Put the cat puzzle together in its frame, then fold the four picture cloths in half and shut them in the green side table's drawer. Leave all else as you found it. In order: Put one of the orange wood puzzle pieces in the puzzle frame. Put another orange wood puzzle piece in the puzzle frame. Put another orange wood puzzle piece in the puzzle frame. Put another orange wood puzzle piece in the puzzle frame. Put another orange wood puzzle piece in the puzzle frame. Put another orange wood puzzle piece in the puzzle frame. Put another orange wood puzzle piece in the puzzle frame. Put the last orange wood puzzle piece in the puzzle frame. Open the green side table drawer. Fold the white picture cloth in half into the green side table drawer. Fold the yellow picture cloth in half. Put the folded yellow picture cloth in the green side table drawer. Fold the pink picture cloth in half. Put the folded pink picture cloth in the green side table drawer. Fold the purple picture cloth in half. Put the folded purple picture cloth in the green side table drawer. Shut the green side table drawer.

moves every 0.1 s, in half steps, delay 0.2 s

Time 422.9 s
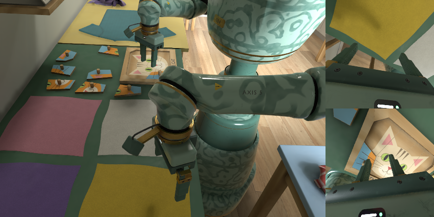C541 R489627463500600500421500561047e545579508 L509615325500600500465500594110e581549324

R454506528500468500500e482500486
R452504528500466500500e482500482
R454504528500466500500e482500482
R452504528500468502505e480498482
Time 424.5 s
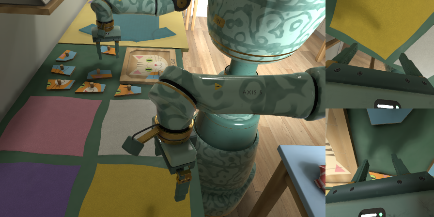C541 R447635482500600500404500472060e518573494 L509615325500600500465500594110e580549324

hold
hold
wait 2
Re498508502 L500498500e500504496
Re498514504 Le502508494
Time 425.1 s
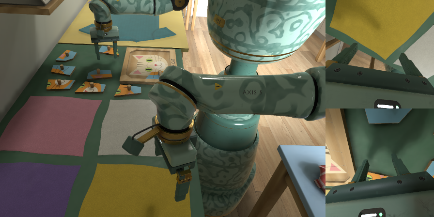C541 R447635482500600500404500471060e518572494 L509615325500600500465500594110e580549324

R500498502e500520506 Le502510492
Re498522508 Le502512490
Re498526510 Le502514488
Re496530512 L500496500e502516486
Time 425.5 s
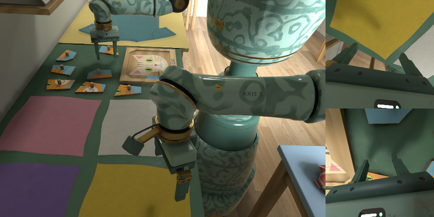C541 R447635482500600500404500471060e518577495 L509615325500600500465500594110e581551323

Re496534512 Le500518486
R500498500e494536514 Le500520484
Re490538518 Le500520484
R500498500e488538520 Le500522484
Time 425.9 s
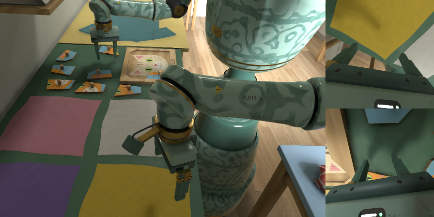C541 R447635482500600500404500471060e517584498 L509615325500600500465500594110e581555320

Re486538522 Le498520484
Re484536522 Le498520484
Re482536524 Le498520484
Re480534526 Le496520484
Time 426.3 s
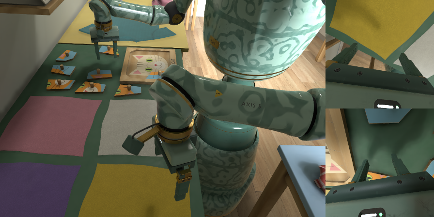C541 R447635482500600500404500471060e515593503 L509615325499600500465500594110e581559316

R500498500e480532528 Le496518484
R500498500500500500500e478530530 Le496518484
Re476528530 Le496518486
R498500500e474526530 Le494520486
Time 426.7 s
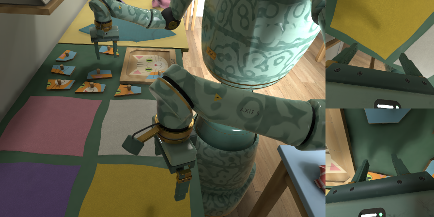C541 R447635482499600500404499471060e511600509 L509615325500600500465500594110e580564313

Re472524532 L500500500e494518486
Re472522534 Le494518486
Re470520534 L500500500e494518486
Re474516528 Le494516488
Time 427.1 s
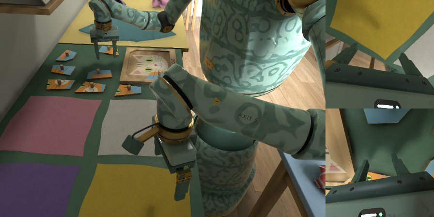C541 R447635482499600500404499471060e505606516 L509615325500600500465500594110e579568309

Re480510520 Le496512492
Re486506516 L500500500e496508494
R502502500e488504514 Le498508496
Re492504510 L500502500
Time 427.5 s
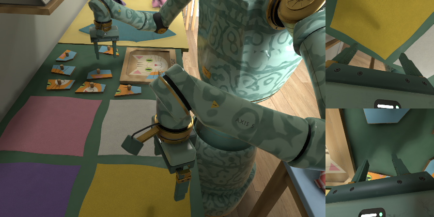C541 R447635482500600500404500471060e500608521 L509615325500600500465500594110e578570307

hold
hold
hold
hold
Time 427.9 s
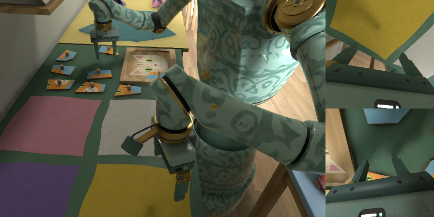C541 R447635482500600500404500471060e499609523 L509615325500600500465500594110e578571307

R490502498500496500503
R476500496500490500497
R462500492500486500500
R452500490500482500496
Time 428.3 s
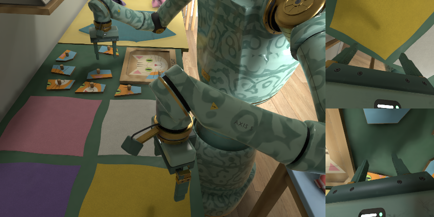C541 R445635482500600500405500469063e498608521 L509615325500600500465500594110e578571307

R448500488500480500500
R448498488500480500497
R450498488500480502500
R448500490500480502500
